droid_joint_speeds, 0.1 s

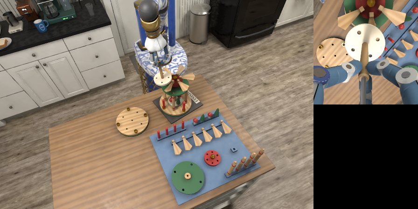R joints 9 21 -27 55 14 108 -36, 467 -168 428, 1 9 -100, 100 10 2, 9, tips 0 -14 146, 9 5 146, -12 6 146. Torso joints 572. Base. Camera 1139 -419 1033, -59 18 -79, 40 91 -8

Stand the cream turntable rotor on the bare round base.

[0.36, 0.15, -0.23, 0.11, 0.04, -0.22, 0.37, 1.00, 0.000, 0.000, 0.000, 0.000, 0.000, 0.000, 0.000, 0.000, 0.000, 0.000, 0.000, 0.000, 0.00]
